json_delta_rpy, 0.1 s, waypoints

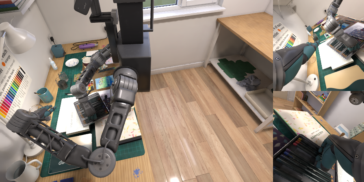R 294 178 799, 0 1 -100, -53 85 1, 6, tips 17 32 107, 18 62 108, 6 43 74, -10 40 66. L 450 331 991, -1 0 -100, -35 94 0, 30, tips 56 -104 74, 27 -143 97, 4 -154 102, -18 -145 98. Base. Camera -42 733 1678, 4 -67 -75, -100 -1 -5

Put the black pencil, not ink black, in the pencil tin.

{"right": {"position": {"x": 0.1, "y": -10.0, "z": 15.0}, "rotation": {"roll": -0.3, "pitch": -0.3, "yaw": 0.0}, "thumb": {"thumb_x": 0.0, "thumb_y": 0.1, "thumb_z": 0.0}, "index": {"index_x": -0.1, "index_y": -0.3, "index_z": -0.1}, "middle": {"middle_x": 0.3, "middle_y": 0.6, "middle_z": -0.3}, "ring": {"ring_x": 0.0, "ring_y": 0.0, "ring_z": 0.1}}, "left": {"position": {"x": 0.1, "y": -0.1, "z": 0.1}, "grip": 0.32, "thumb": {"thumb_x": 0.1, "thumb_y": 0.0, "thumb_z": 0.0}, "index": {"index_x": 0.5, "index_y": 0.0, "index_z": 0.0}, "middle": {"middle_x": 0.0, "middle_y": 0.1, "middle_z": -0.6}, "ring": {"ring_x": 0.2, "ring_y": -0.2, "ring_z": -0.5}}, "base": {"forward": 0.1, "left": 0.0, "turn_left": 0.0}}
